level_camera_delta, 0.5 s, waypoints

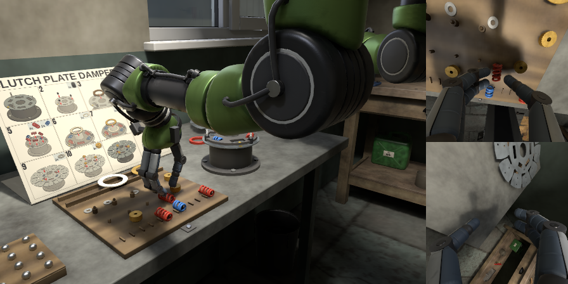R 280 199 1046, -16 79 59, -20 -61 76, 60, tips 0 -39 145, 12 38 146, -12 38 146. L -105 306 630, 0 100 0, 60 0 80, 23, tips 0 21 146, 12 -20 147, -12 -20 147. Base. Camera 347, 0 32 95, 100 1 0

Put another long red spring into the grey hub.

R500500500500500500501t500500499i500500500m500500500 L500520502500500500501t500500500i500499500m500500500 B500500500
